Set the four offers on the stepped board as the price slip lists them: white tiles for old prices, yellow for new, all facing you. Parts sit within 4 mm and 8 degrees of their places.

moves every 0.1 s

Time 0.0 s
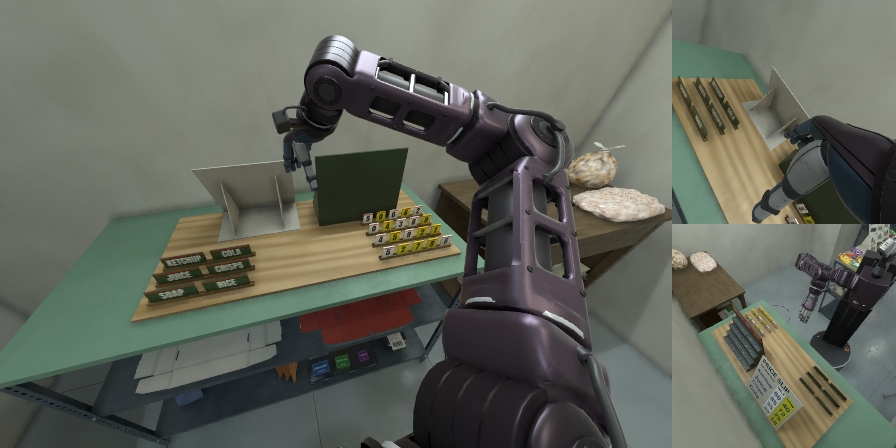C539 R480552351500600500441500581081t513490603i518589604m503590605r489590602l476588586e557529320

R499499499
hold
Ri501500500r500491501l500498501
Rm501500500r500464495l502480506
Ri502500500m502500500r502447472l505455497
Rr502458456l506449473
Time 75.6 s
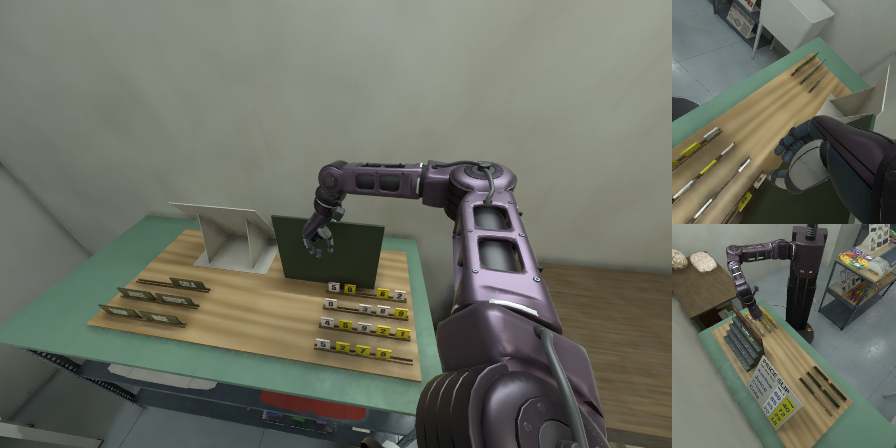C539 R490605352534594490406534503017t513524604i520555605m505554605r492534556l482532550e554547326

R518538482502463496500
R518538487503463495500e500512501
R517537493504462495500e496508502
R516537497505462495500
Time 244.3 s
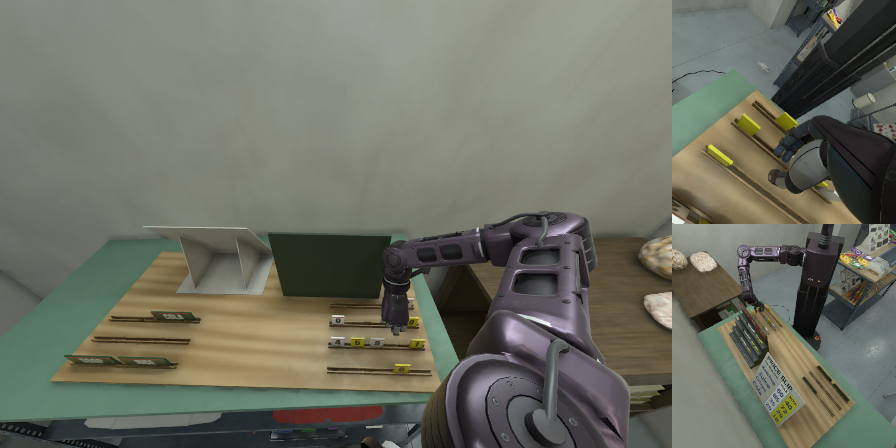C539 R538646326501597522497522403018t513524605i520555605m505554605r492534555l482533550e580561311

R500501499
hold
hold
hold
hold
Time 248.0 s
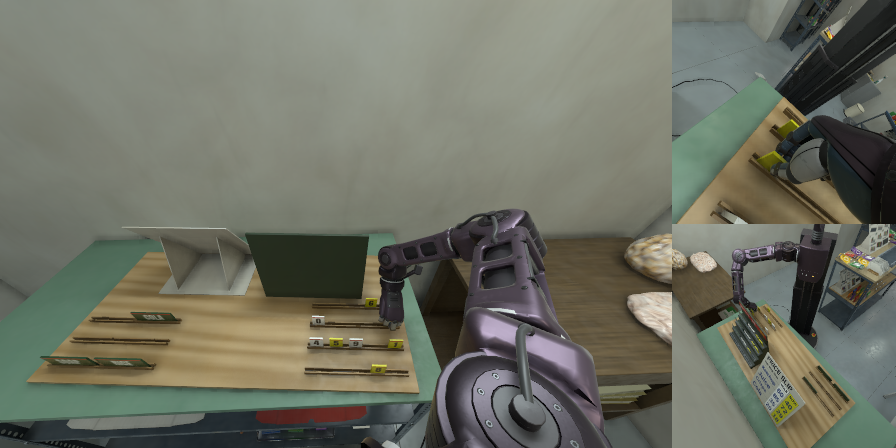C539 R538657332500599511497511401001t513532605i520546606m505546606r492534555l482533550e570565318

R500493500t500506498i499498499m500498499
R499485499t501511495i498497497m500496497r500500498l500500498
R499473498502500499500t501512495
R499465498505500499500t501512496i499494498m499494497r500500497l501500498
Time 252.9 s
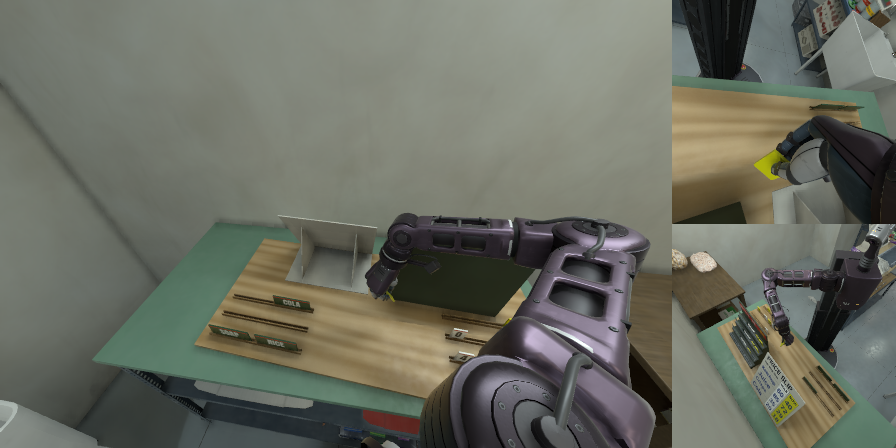C539 R531625335532591525420540456000t513533605i520545606m506545605r491536547l482535543e587558303

R495476509499538504500
R498472511499537505500
R499471513499536506500
R502470515500536507500e508502487
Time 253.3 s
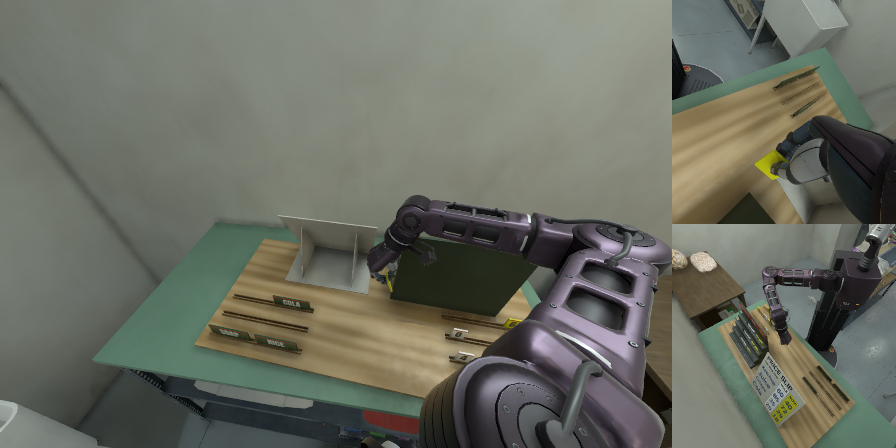C539 R530615339533594506406534500000t513533605i520545606m506545605r491536547l482535543e589558300

R503470518501537508500e508503488
R506470521501537509500e507504489
R507472525501536509500e504503493
R508476530502536509500
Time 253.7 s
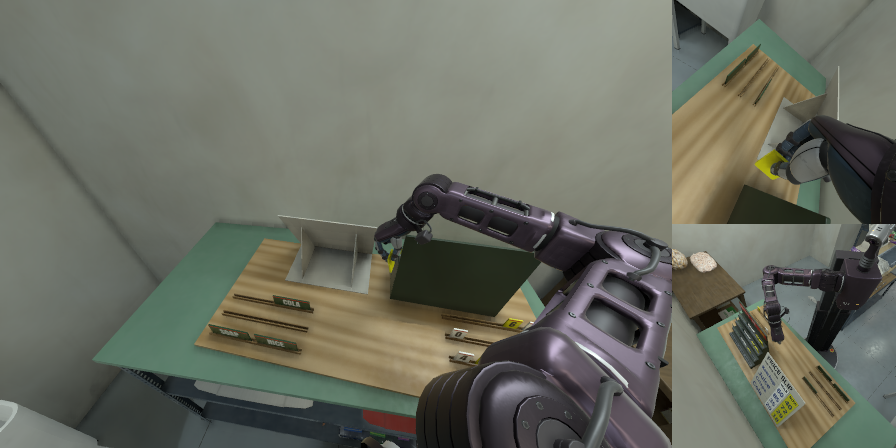C539 R532603347522597494414522546000t513533605i520545606m506545605r491536547l482535543e592559296

R509481534502536508500
R510487538502536508500
R511492542501537507500
R513500545501537506500
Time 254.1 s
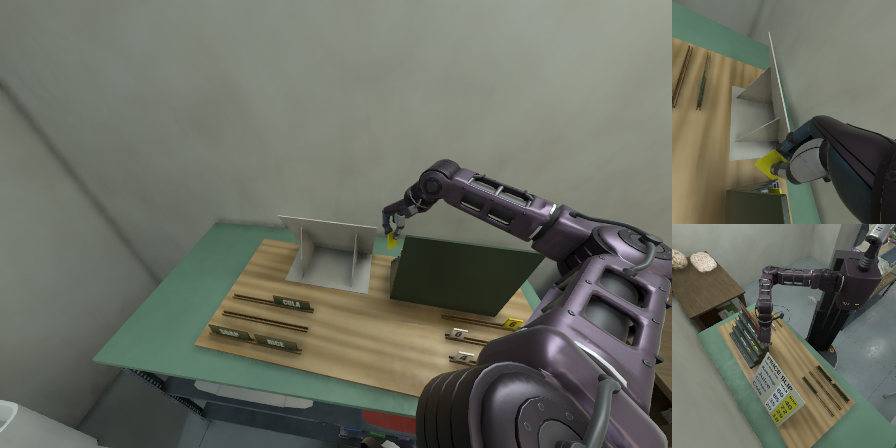C539 R536599363506599488445514582000t513533605i520545606m506545605r491536547l482535543e591558298

R515507546500537504500
R518519543499537503500
R521530538498537501500
R526544525495534498500
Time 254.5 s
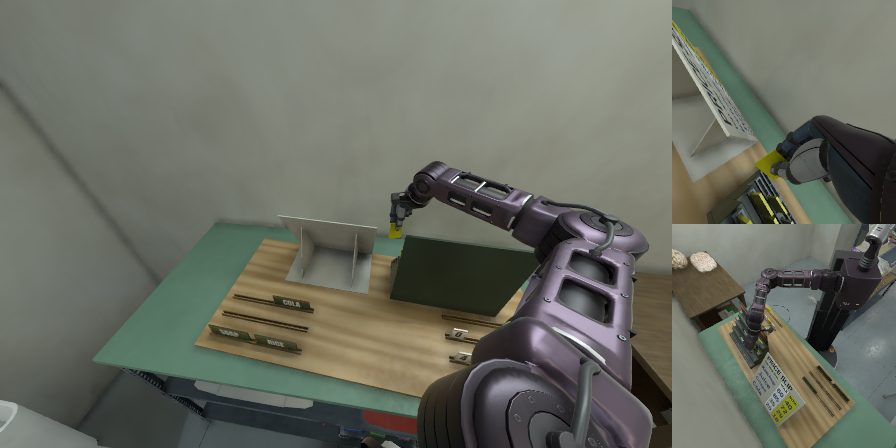C539 R544607379495599484490515598000t513533605i520545606m506545605r491536547l482535543e586557305

R528553513493530496500t501511496m499495498
R526555502493524496500
R521550496494517496500
R514540494495510497500
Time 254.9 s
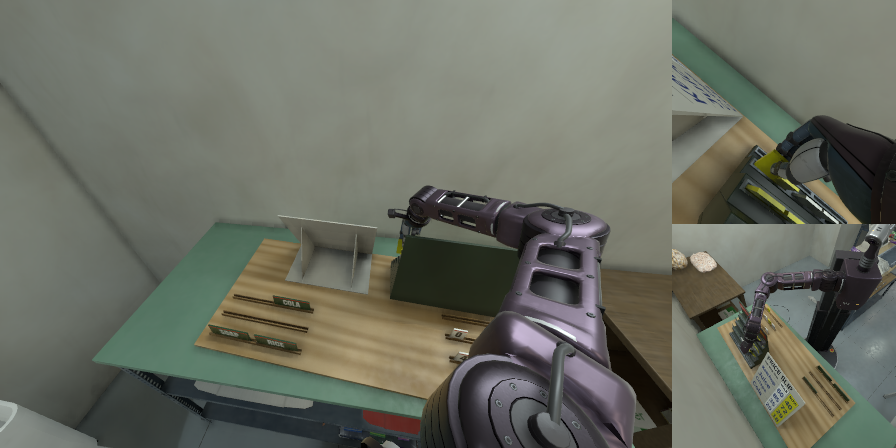C539 R553628380494597476521525595000t513533605i520545606m506545605r491536547l482535543e581558309

R507528495497504498500
R502514497
R500505498500500499500
hold
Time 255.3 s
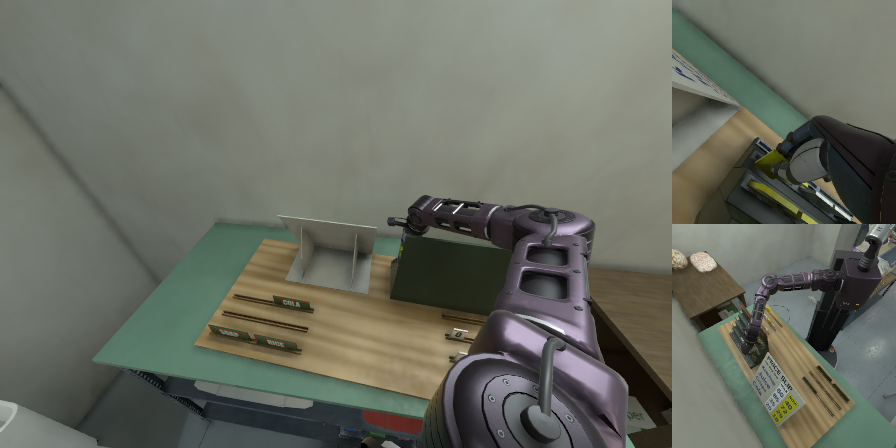C539 R555633379495597475523526594000t513533605i520545606m506545605r491536547l482535543e579559311

hold
hold
R499499500
R500500503500499501500
R500500505
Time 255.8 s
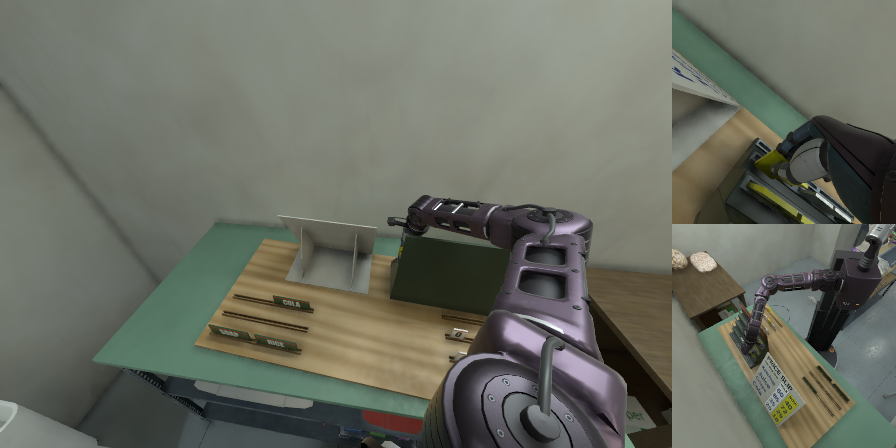C539 R555633380494597474522526594000t513533605i520545606m506545605r491536547l482535543e579560311

R501500505501499501500
R501500505501498502500
R501501505
R500501503
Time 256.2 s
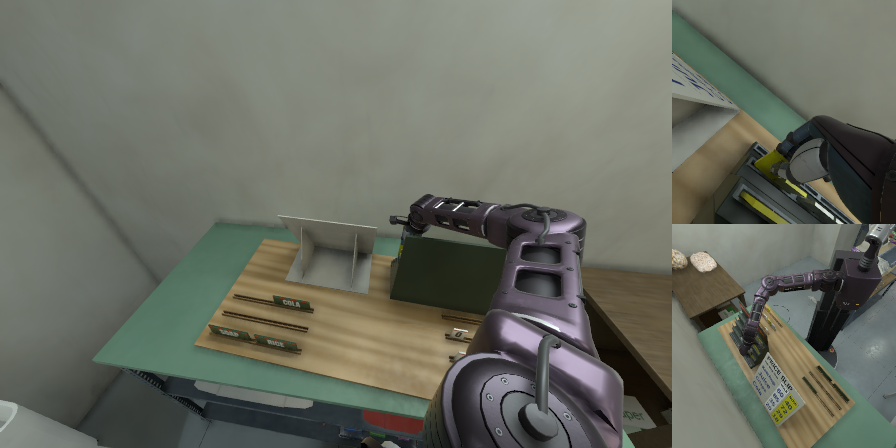C539 R555634382493597475520526594000t513533605i520545606m506545605r491536547l482535543e578560312

R499502501
R499503499
R500504499
R500504499
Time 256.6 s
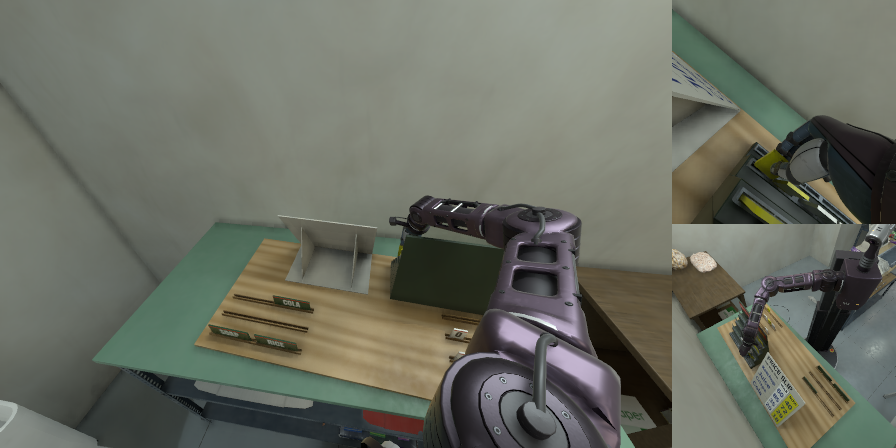C539 R556635383493597475520526594000t513533605i520545606m506545605r491536547l482535543e577560313

R499504499
R499503497
R498502496
R499502495
